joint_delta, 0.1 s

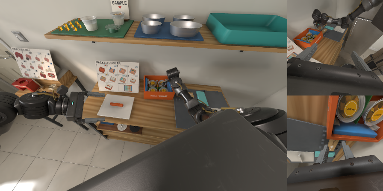R joints 21 28 -8 89 16 -107 74, 525 -516 149, 2 -41 -91, 100 -1 3, 42. L joints 51 37 -39 126 -67 13 -117, 401 49 403, -14 -89 -43, -97 21 -13, 110. Torso joints 929. Base. Camera 119 -31 778, 56 -25 -79, -41 -91 0

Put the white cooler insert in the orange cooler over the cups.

R379500602617448543402500 L499501500500500499499500 T501 B500500500
